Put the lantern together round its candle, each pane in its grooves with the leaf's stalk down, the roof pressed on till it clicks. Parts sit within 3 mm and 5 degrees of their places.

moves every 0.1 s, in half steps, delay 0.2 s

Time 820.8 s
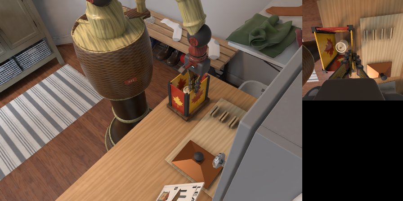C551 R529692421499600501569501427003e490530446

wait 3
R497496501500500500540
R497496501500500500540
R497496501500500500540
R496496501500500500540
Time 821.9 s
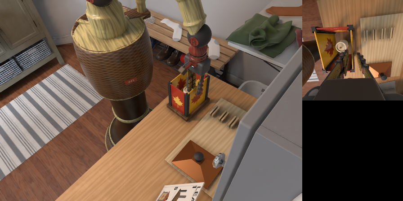C551 R529692421499600501569501427032e490530446

hold
hold
R497494501
R497484501501500498500
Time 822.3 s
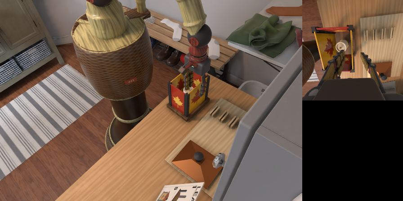C551 R529692421499600501569501427056e490530446

R497468495
R496442480499506497500
R495426463497514497500
R495444448495530494500
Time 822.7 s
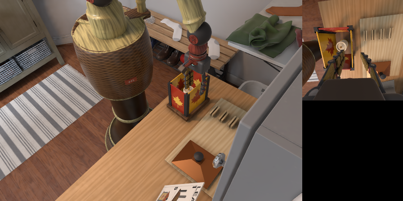C551 R529689420500600501569501427056e488528447

R495474442492546491500
R497494444491554489500
R497496451489554488500
R497496457489554488500
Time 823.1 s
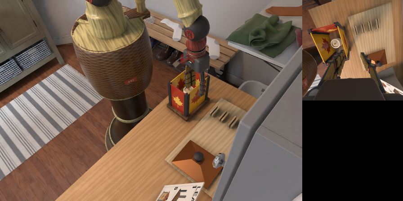C551 R528680411504600498553496415056e481522447

R494496458489554488500
R494498458489552488500
R494498458491552489500
R496500459493554487500
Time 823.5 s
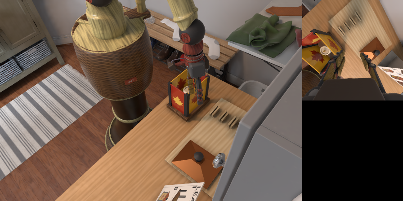C551 R528680400510599487512486402056e479523446

R494500458496556486500
R494502458498556487500
R495502456500554487500
R494504458502554488500
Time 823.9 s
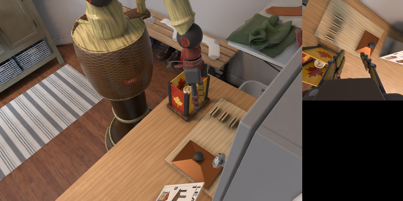C551 R527681391512597479473483405056e477525445

R494506458502554488500
R494506458504554487500
R494508458504554487500
R494510458506554487500
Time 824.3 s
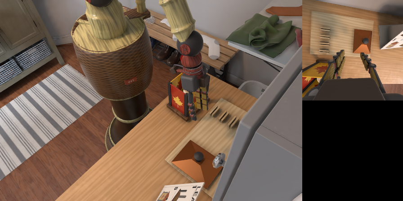C551 R527682383511597476438488422056e477529442

R494512460506554489500
R494512458503554490500
R495514456502554492500
R493520450501552496500
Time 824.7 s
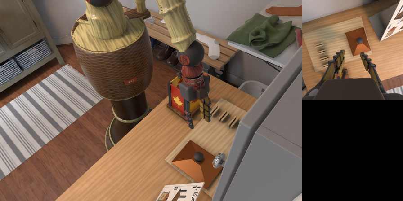C551 R526685374510597476413497451056e477533437

R493524441499546497500
R495534444498530499500
R496538453498516499500
R494532471
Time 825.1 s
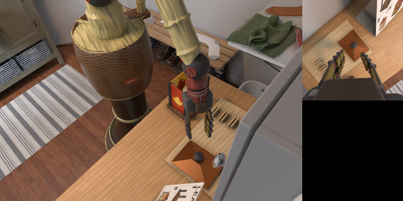C551 R525689365505597475402500481056e479541432

R496520486
R496508499
R497500501
hold
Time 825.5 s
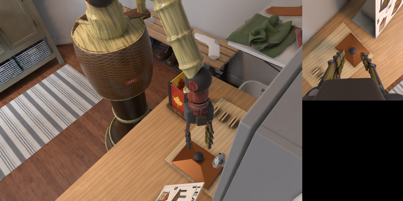C551 R525697357503597474401500488056e482547426

hold
hold
hold
R497498501
R498510499
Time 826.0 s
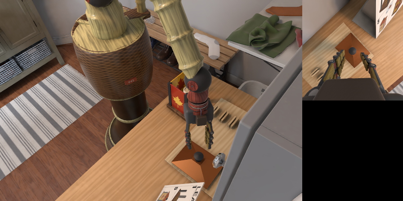C551 R525697357503597474401500488056e482548426

R498528493
R499556489
R501574484501500498500
R500568487
